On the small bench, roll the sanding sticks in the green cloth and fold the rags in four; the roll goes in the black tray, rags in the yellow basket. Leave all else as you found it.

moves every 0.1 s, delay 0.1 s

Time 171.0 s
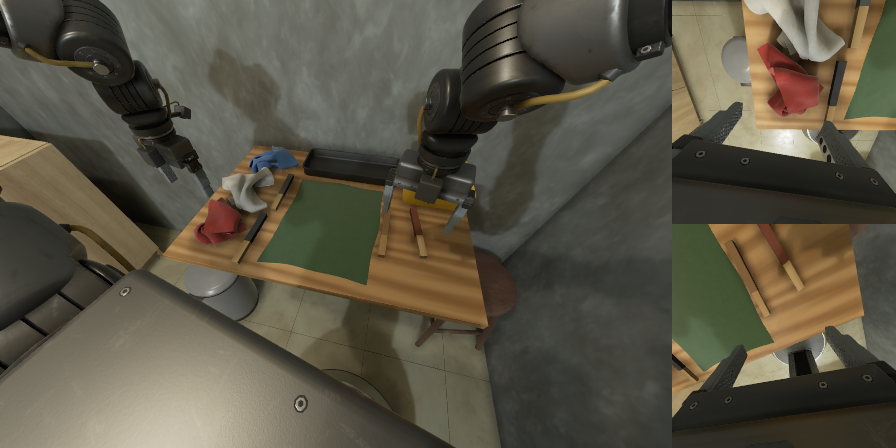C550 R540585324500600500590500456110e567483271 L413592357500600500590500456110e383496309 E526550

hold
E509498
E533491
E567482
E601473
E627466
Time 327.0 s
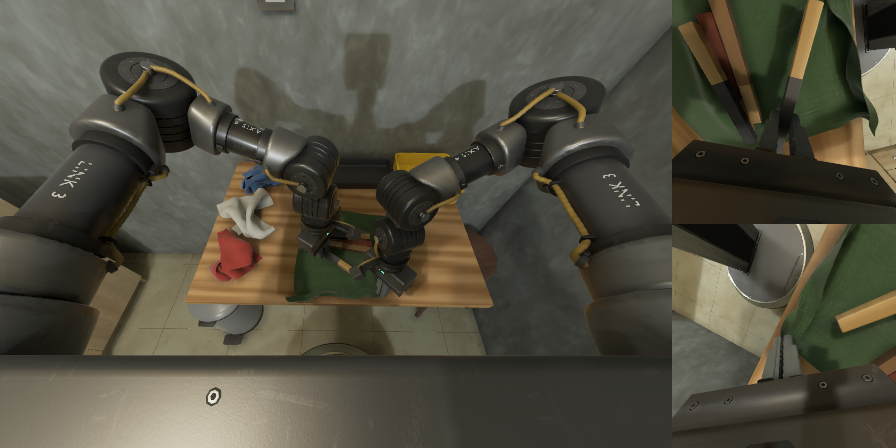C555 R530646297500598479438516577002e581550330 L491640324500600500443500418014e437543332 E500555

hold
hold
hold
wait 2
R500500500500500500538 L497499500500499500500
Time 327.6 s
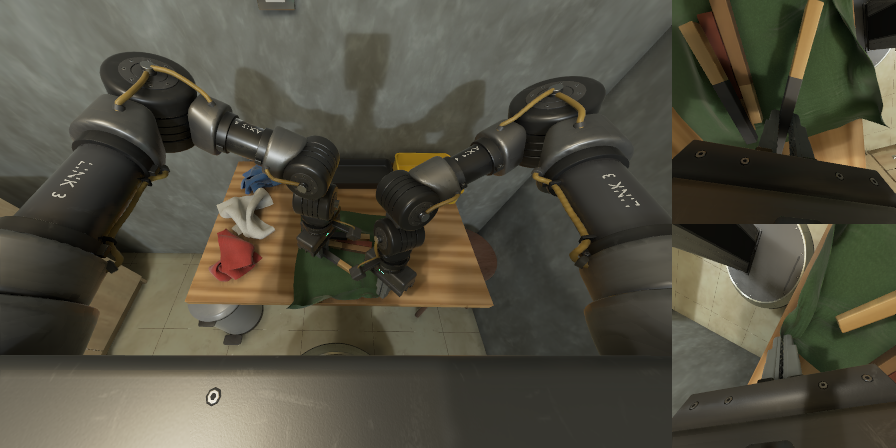C555 R530646297500598479438516577002e581550330 L491640324500600500443500418014e438543332 E500555

L493498501500496499500
L486495503499492498500
R500499500 L481493505499488497500e471494499
R500495500 L477492506499486497500e465493498
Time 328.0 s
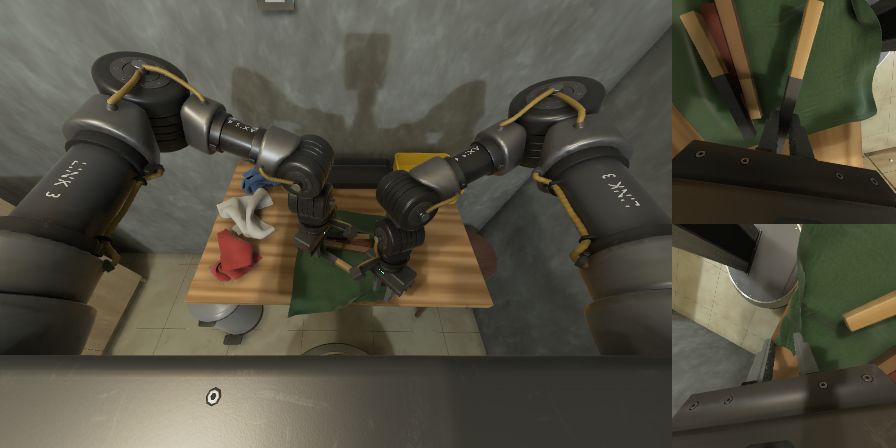C555 R530646297500598479438516577040e581550330 L487639325502600500449501414014e430543332 E500555

R502490502 L476492506499486496500e463495496
R504480504 L475491506498485496500
R504473508500502500522 L475491506498485497500
R498476515502507499500e503475497 L476491506498485497500
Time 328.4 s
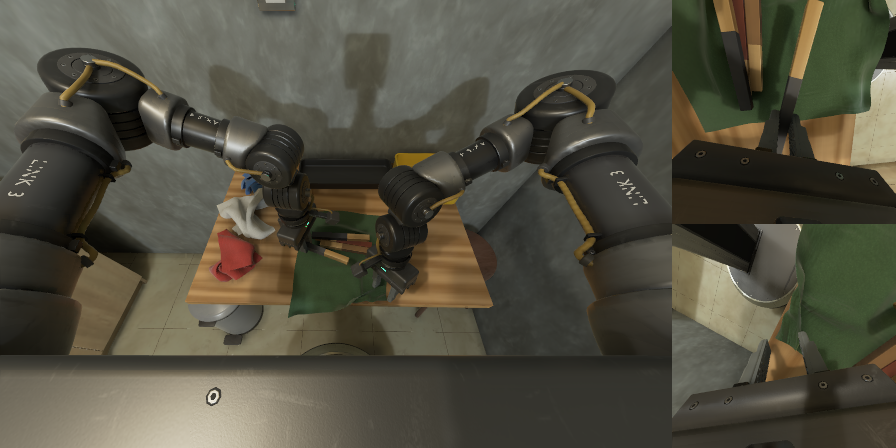C555 R531642298500598479438516577040e583547330 L479636327507600499465501406014e420542331 E500555

R491483522503512498500e497478499 L476492506499485497500
R485491527504515498500 L478492506499487497500
R482496528504517498500 L480493505499489497500
R482500528504517498500 L486495504499492498500
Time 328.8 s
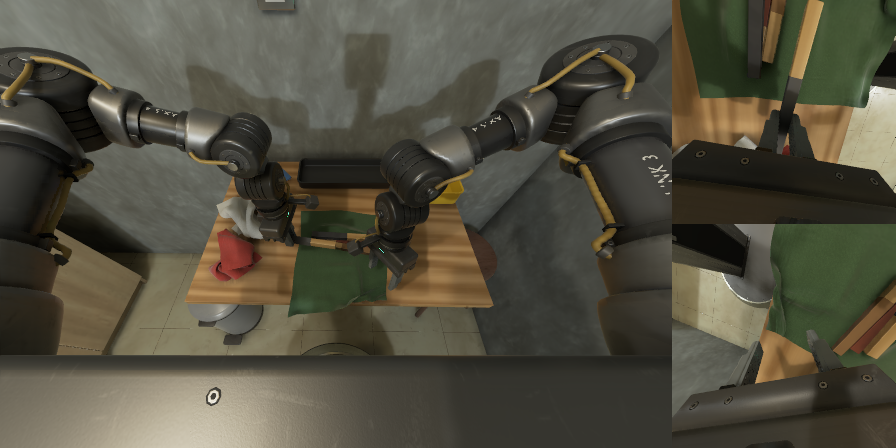C555 R528634306499599483449514585062e582538329 L470633329511599499484500401014e406540327 E500555

R483500528504517498500 L492497503500494499500
R483500528504517499500
R483500527505517499500
R482499527505517498500 L500500500
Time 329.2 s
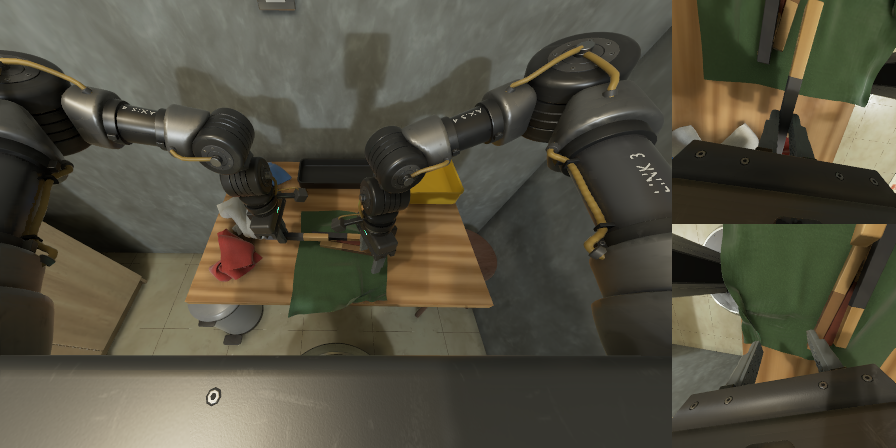C555 R521634317498599488471510595062e577538330 L466631330513599499493500400014e401540325 E500555

R482499527505517498500
R482499528504517498500
R483501528504517498500
R483507526504516498500e478504501
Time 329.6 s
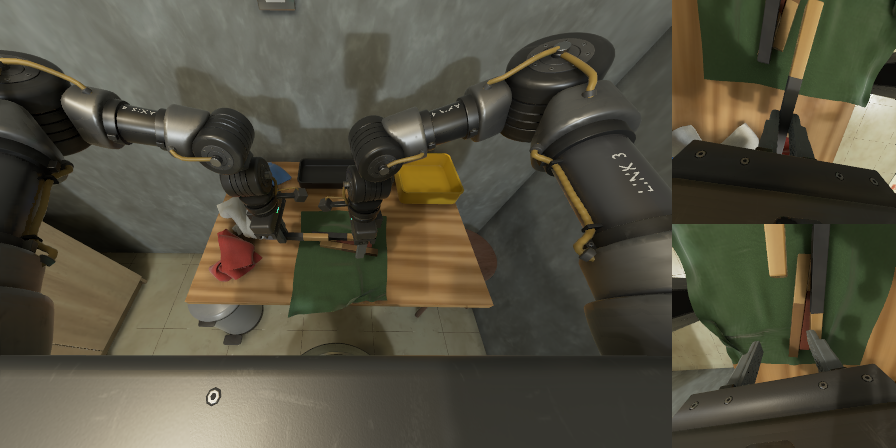C555 R514634328499600495494505600062e570538331 L466631330513599499493500400014e401540325 E500555

R485515523504514499500e480509501
R489523515503510499500
R493527507
R497526502501501500500
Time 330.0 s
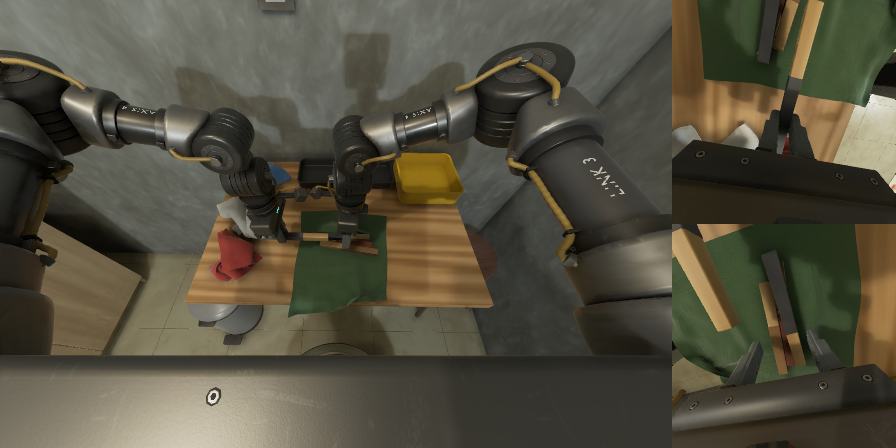C555 R508639337500600499514501599062e562542331 L466631330513599499493500400014e401540325 E500555

R499521501
R499514501
R499509500
hold
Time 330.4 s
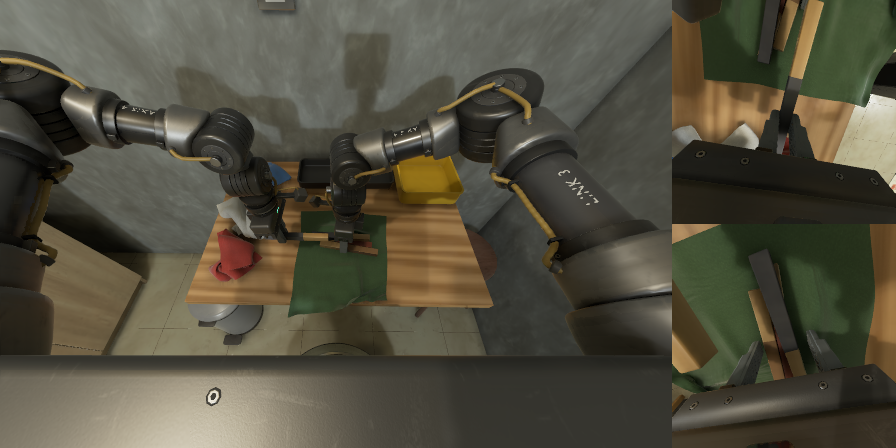C555 R507648337500600500515500599062e560549331 L466631330513599499493500400014e401540325 E500555

hold
R500500500
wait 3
R500500498500500500494
R500501496500500500488
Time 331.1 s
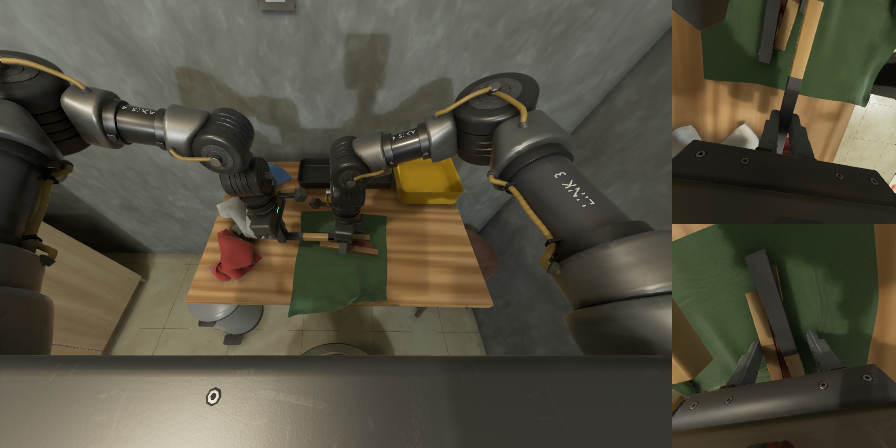C555 R507649338500600500514500599062e560550331 L466631330513599499493500400014e401540325 E500555

R500501495
R501500496500500500490
R500500497
R500500498500500500494
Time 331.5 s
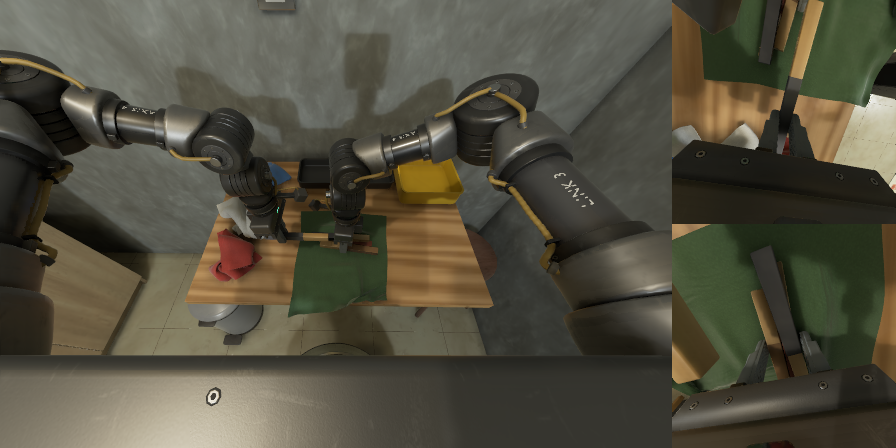C555 R507649336500600500514500599044e560550331 L466631330513599499493500400014e401540325 E500555

R500500498
R500500498
hold
hold
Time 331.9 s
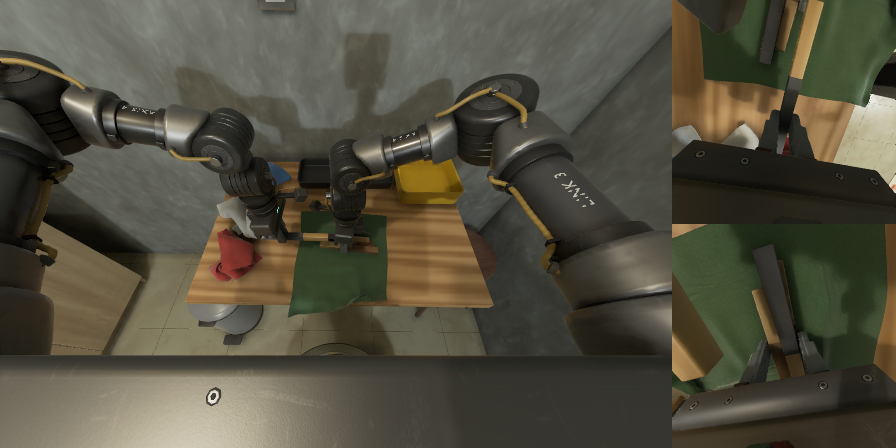C555 R507649335500600500514500599039e560550331 L466631330513599499493500400014e401540325 E500555

R500500499500500500461
hold
hold
hold
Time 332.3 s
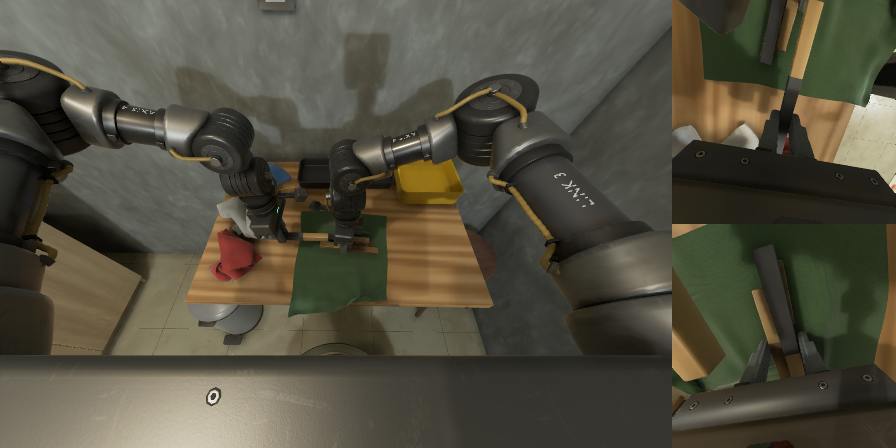C555 R507649335500600500514500599039e560550331 L466631330513599499493500400014e401540325 E500555

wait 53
R500499500
R500498499
R499496498
R498495497
R497495496500498500500
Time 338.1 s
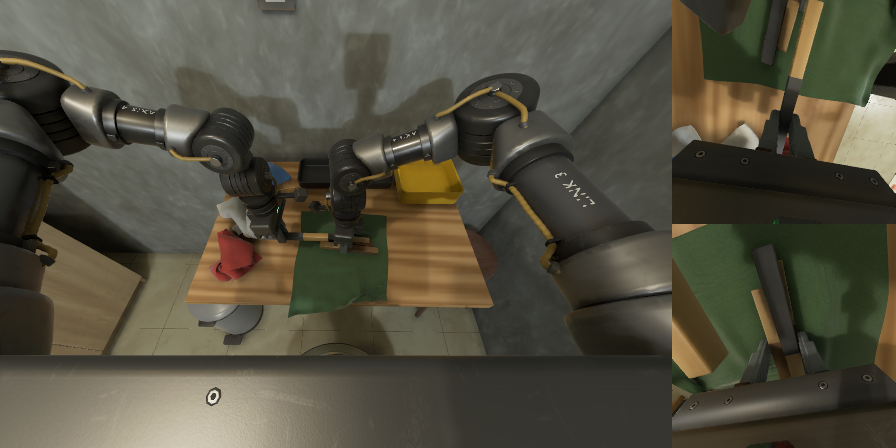C555 R507649335500600500514500599039e560550331 L466631330513599499493500400014e401540325 E500555

R497497495500496500500
R497499495500495500500
R497501495500495500500
R497503495
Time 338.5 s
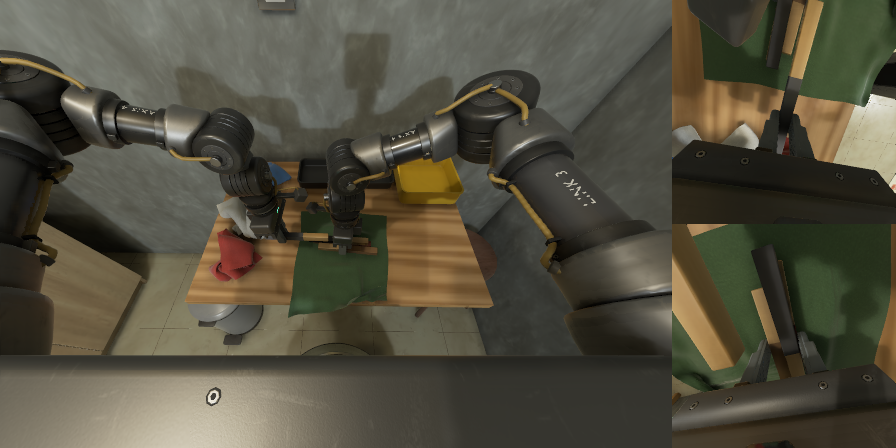C555 R506647333500600500510500599039e559549331 L466631330513599499493500400014e401540325 E500555

R498504496500498500500
R499504498
hold
L501498500500499498500
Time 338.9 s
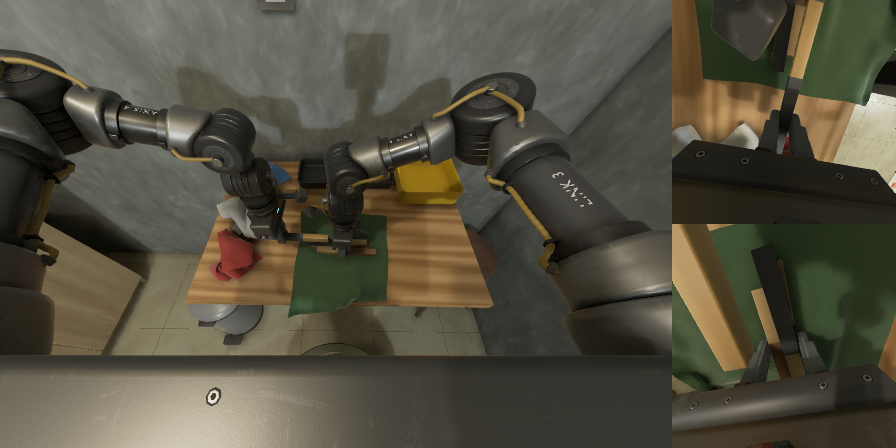C555 R505649332500600500507500600039e558550331 L466632330512599499492500400014e401540325 E500555

hold
hold
hold
hold
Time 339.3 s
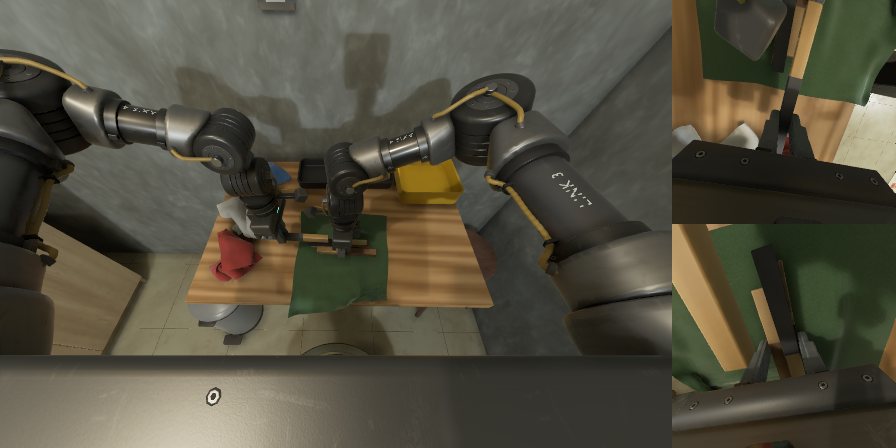C555 R505649332500600500507500600039e559550331 L466631330512599499493500400014e401540325 E500555

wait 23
R500501499500500500512 L499499500
L497499500
L493499500
R501500500 L491500500
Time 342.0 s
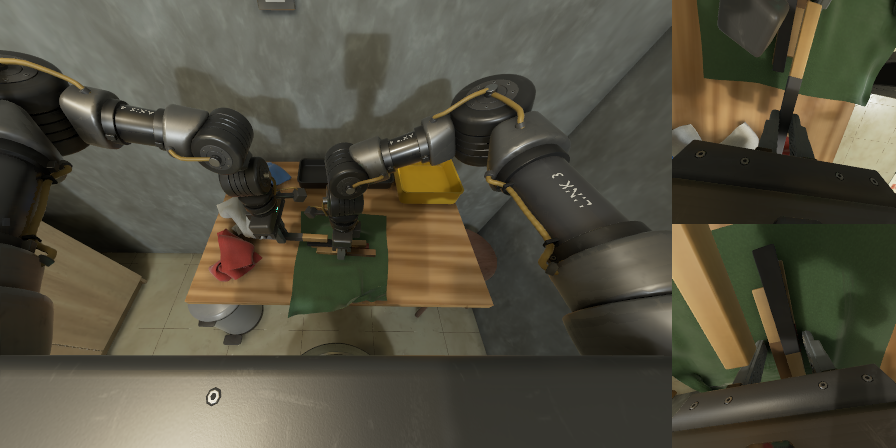C555 R505649332499600500507501600051e559550331 L465631330513599499493500400014e400540325 E500555

R501495500 L492500500500500499500
R503489501 L495500500500500499500
R505478501e506479500
R508470502500500500487e509474499
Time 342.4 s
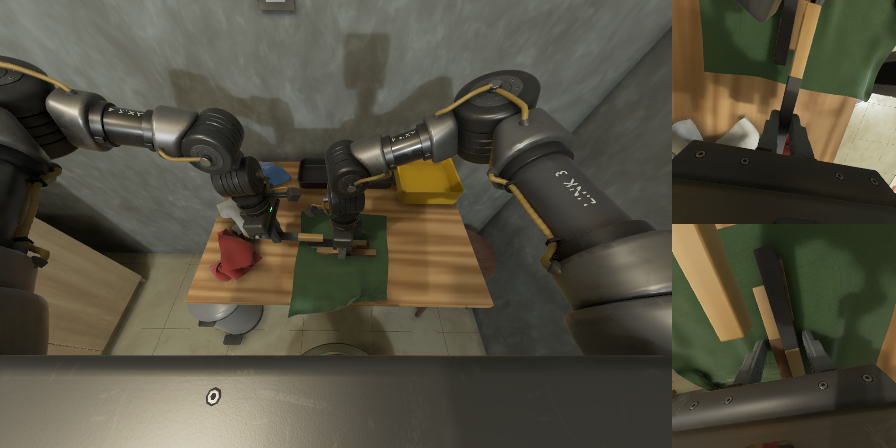C555 R506646332500600500507500600051e559549331 L462631331515599499493500400014e397540323 E500555

R513470507
R520477513
R526488521
R528498525
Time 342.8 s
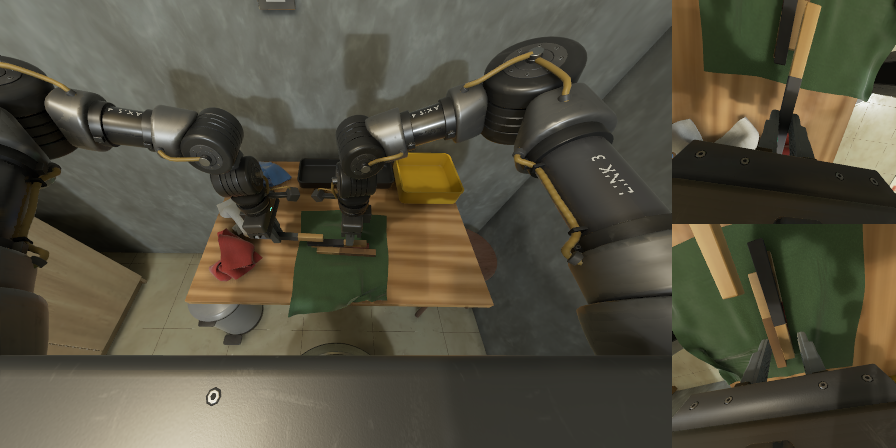C555 R512636335500600500507500600038e565540331 L462631331515599499493500400014e396540323 E500555

R529504528
R529505527 L501500500
R529504527 L505500499
R528504527 L511500499
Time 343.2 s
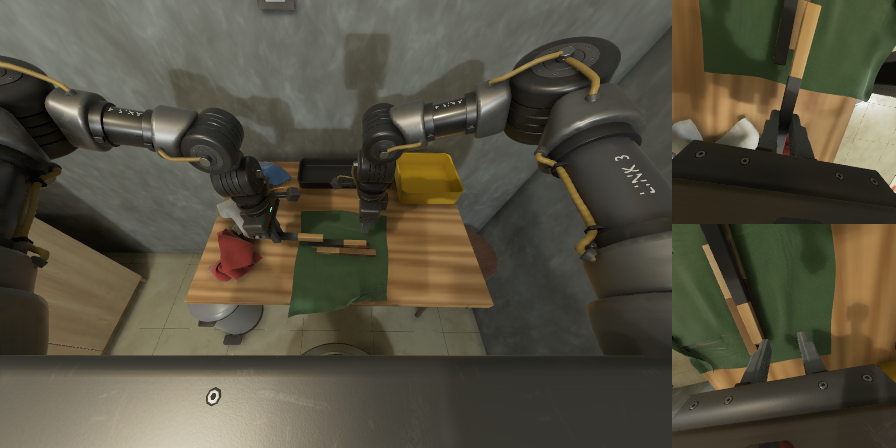C555 R523637346500600499507501600038e574539330 L463631331514599499493500400014e396540323 E500555

R529507527 L521501499e519498508
R526512524e510504499 L529502500e528499511
R518519516 L535502499e535501512
R509523508 L537502499e535502512
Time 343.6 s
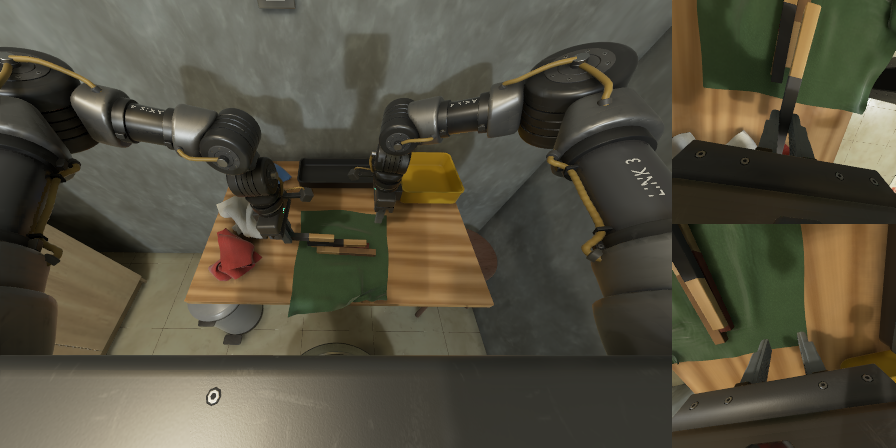C555 R534640356500600499507501600038e580541330 L471632330514599499493500400014e403540326 E500555

R502522501 L537503499
R499513501 L537502500
R500507499 L537504498
R500502500 L535506499
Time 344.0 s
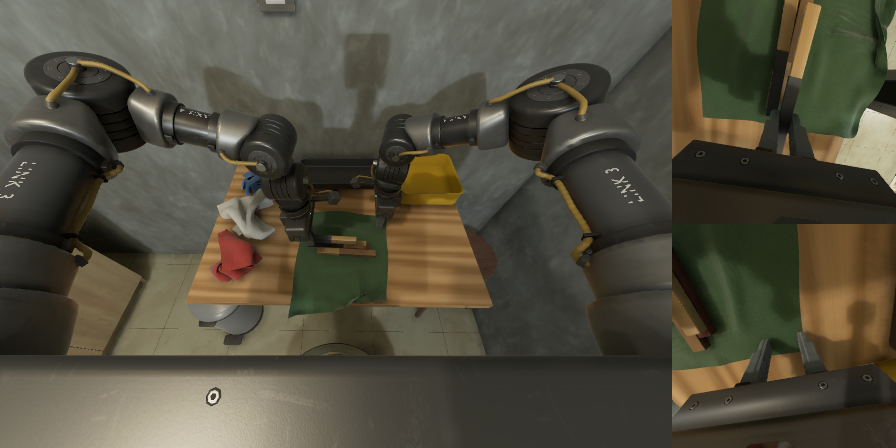C555 R535649357500600500507500600038e580547330 L488634330514599499493500400014e422543331 E500555

L527514499
L517521500
L508523500
L502520501
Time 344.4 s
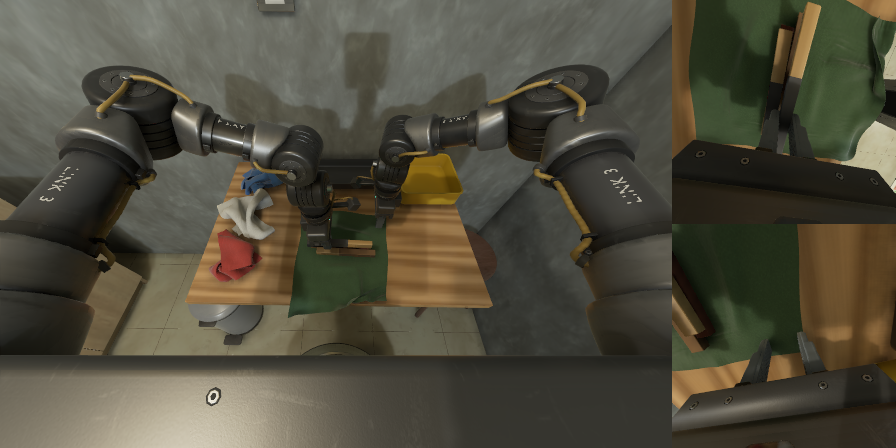C555 R535649357500600500507500600038e580547330 L496640330514599499493500400014e429547332 E500555

L500514500
L500508500
hold
L499506499
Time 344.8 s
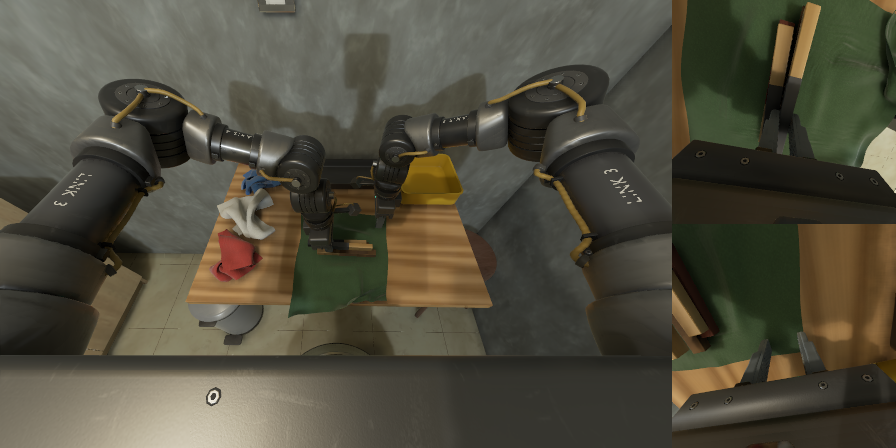C555 R535649357500600500507500600038e580547331 L496644331514599501494502400014e430551333 E500555

hold
hold
R500500500 L499506499
hold
L499503499
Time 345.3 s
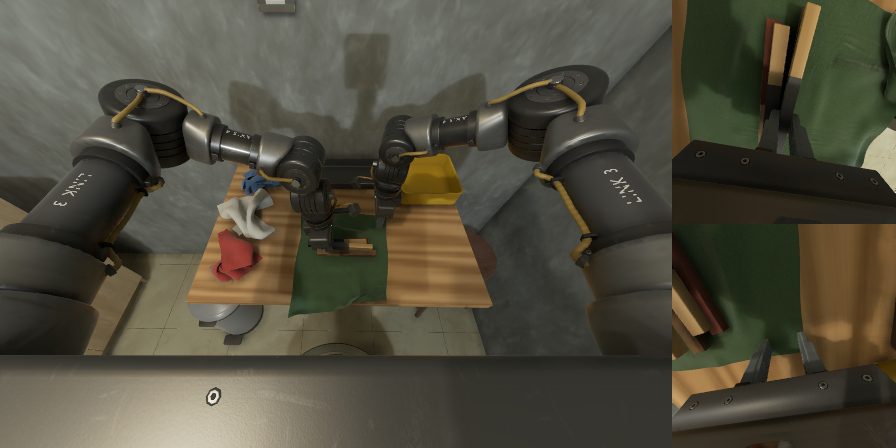C555 R535649357500600500507500600038e580547331 L496644330515599501493502400014e430551333 E500555

L499499499e500495500
L499497499
L499496499
hold
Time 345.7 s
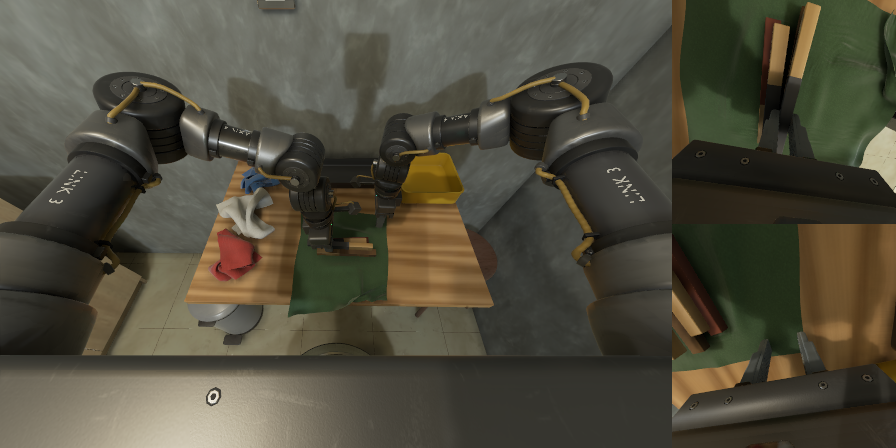C555 R535648357500600500507500600038e580546330 L496642330515599500494501400014e430548332 E500555

hold
L500500500
hold
hold
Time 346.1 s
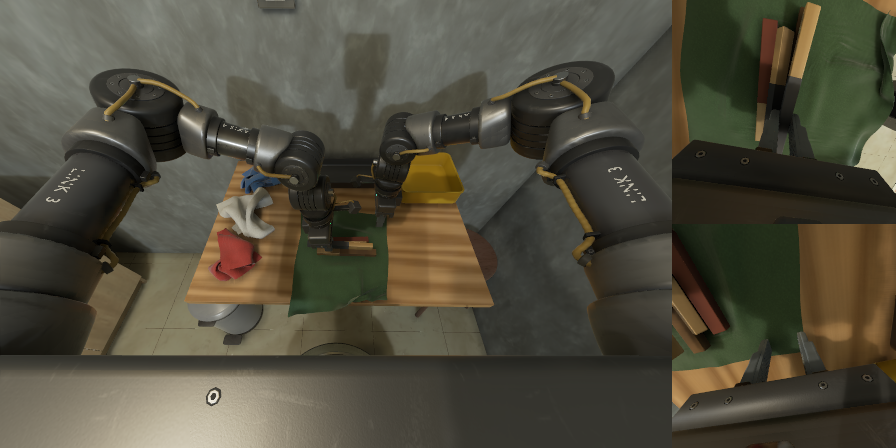C555 R535647357500600500507500600038e580546330 L496641330514599499493500400014e430548332 E500555

L500499498500499500500
L500499497500498500500
L500500496500497500500
L500502497
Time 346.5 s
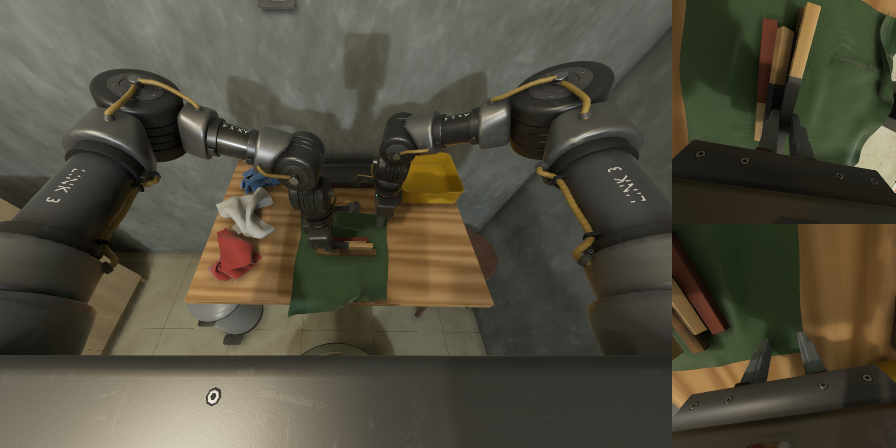C555 R535647357500600500507500600038e580546330 L496641329514599500495500400014e430548332 E500555

L500504498
L500505500500499500500
L500504500
L500503500
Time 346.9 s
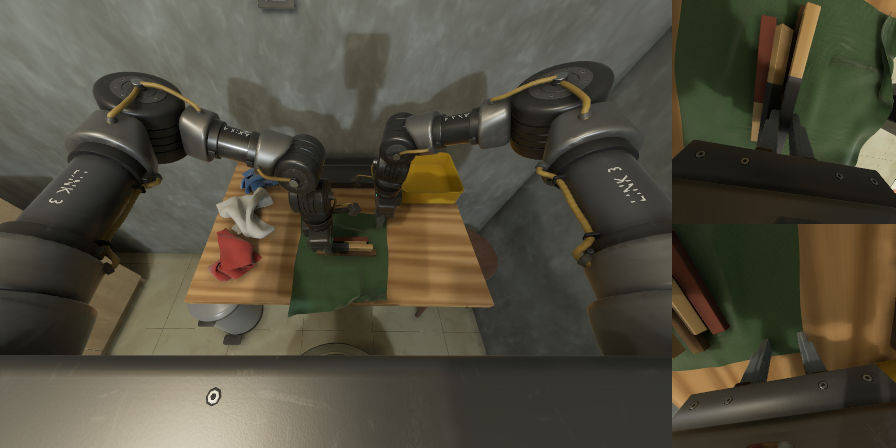C555 R535647357500600500507500600038e580546330 L496642328514599500497500400014e430549332 E500555

L500502500500500500510
L500501500500500500507
hold
hold
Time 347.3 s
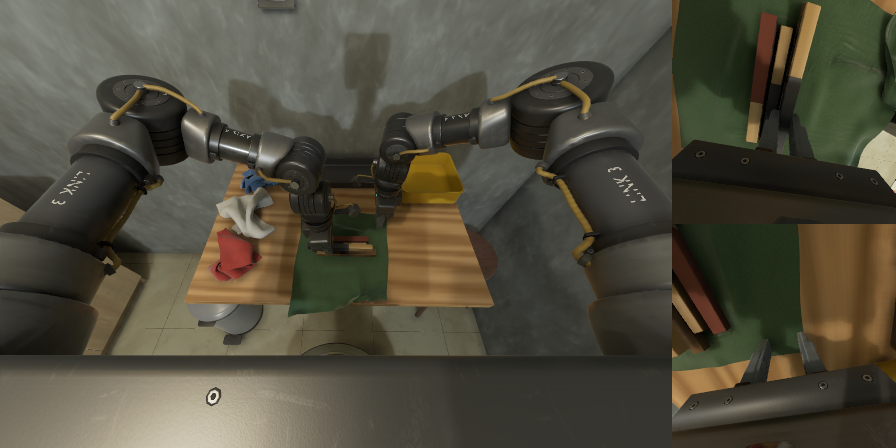C555 R535647357500600500507500600038e580546330 L496643329514599500497500400018e431550332 E500555

hold
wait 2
L500498500
L500495500
L501490500
